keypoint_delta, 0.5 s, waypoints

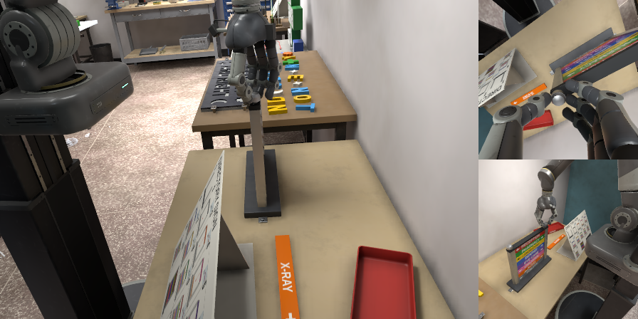R 7 280 831, 0 100 -1, 58 0 81, 25, tips 0 -25 176, 30 21 177, 0 24 178, -30 20 177. Base. Camera 623, -5 48 88, 100 9 0

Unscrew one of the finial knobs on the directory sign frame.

R500500501540500510462500492t500508497i500499499m500494498r500498499 B500500500
